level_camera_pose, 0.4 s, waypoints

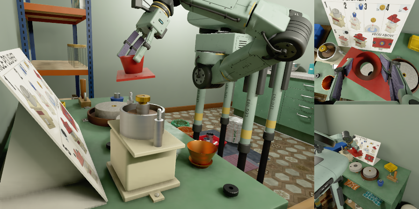R -73 28 631, -46 81 -36, -57 4 82, 69. Base. Camera 1135, 1 26 97, 100 -5 0
R482507408454581464443504582069 B500500500

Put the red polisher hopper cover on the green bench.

R473515444450585485474502597055
